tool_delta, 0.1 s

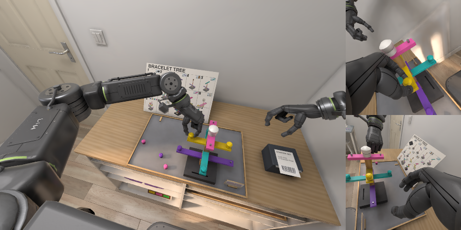R 343 377 284, -41 87 -28, -57 0 82, 41, tips 12 12 104, 20 66 105, 6 66 105, -8 34 55, -18 33 50. L 69 429 298, -5 97 -23, -96 2 28, 8, tips 13 -24 104, 14 -51 106, 6 -38 52, -9 -36 47, -18 -35 43. Base. Camera 675, 0 74 67, 100 0 0

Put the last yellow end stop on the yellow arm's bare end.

R500500500500500500499t500499500m500501500l500500500 L500500500500500500492t500497499i500503499m500500500r500501500l500500500 B500500500
